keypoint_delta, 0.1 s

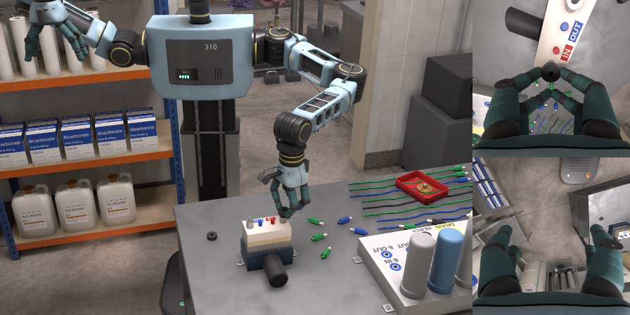R -457 418 1253, 0 100 0, 100 0 -3, 112, tips 19 -66 131, 19 66 131, -19 66 131, -19 -66 131. L 118 761 1059, 0 100 0, -51 0 86, 20, tips 18 17 130, 19 -19 131, -19 -5 127, -19 6 127. Base. Camera 908, -1 50 87, 100 2 0

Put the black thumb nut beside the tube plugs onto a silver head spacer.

R500500500r500500500 L503501490520499491478499509t500485494i500524490m500510495r500489495
